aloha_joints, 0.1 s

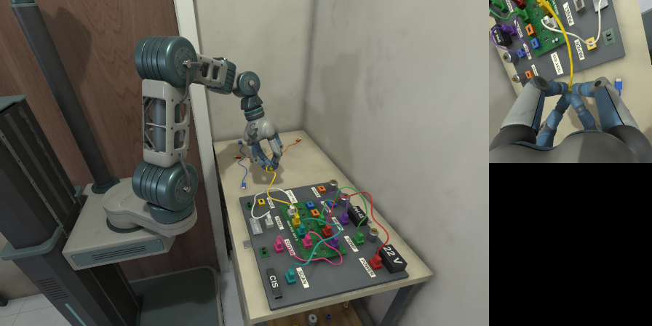R joints 38 -89 11 112 41 56 -96, 494 50 98, 23 -29 -93, -36 86 -36, 6, tips 0 -17 155, 14 0 155, 0 8 152, -9 0 152. Torso joints 541. Base. Camera 295 -598 562, 14 82 -56, 98 -20 -5
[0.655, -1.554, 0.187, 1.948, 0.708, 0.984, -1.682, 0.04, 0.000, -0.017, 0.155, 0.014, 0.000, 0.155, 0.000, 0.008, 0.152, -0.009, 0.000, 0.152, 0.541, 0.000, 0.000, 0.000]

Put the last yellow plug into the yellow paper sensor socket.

[0.509, -1.481, 0.248, 1.943, 0.918, 1.138, -2.023, 0.00, 0.000, 0.005, 0.141, -0.017, -0.001, 0.131, 0.000, -0.017, 0.133, 0.017, 0.000, 0.133, 0.541, 0.000, 0.000, 0.000]
